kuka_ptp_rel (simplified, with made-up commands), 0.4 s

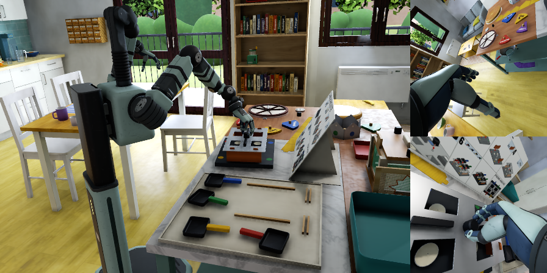R joints 133 -14 16 92 49 -35 69, 529 -197 957, 0 1 -100, 20 -98 -1, 27, tips 15 18 105, 20 57 105, 5 57 105, -8 36 47. L joints 161 -7 -86 110 -78 -31 -15, 346 424 1200, 0 0 -100, -100 0 0, 81, tips 13 10 103, 18 -89 104, 3 -89 105, -11 -90 102. Torso joints 719. Base. Camera -368 -1380 1518, 46 81 -36, 86 -51 -5

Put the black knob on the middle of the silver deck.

R: PTP_REL {A1 6.88, A2 5.57, A3 0.14, A4 14.94, A5 -11.14, A6 22.78, A7 -18.11}
R: GRIP(35.2)
R: SET_thumb({thumb_x -1.7, thumb_y -4.9, thumb_z -0.8})
R: SET_index({index_x -0.1, index_y 4.8, index_z 0.0})
R: SET_middle({middle_x 0.0, middle_y 5.7, middle_z 0.0})
R: SET_ring({ring_x 0.0, ring_y -1.4, ring_z 6.9})
L: PTP_REL {A1 0.07, A2 0.04, A3 -0.01, A4 -0.11, A5 -0.04, A6 -0.08, A7 0.07}
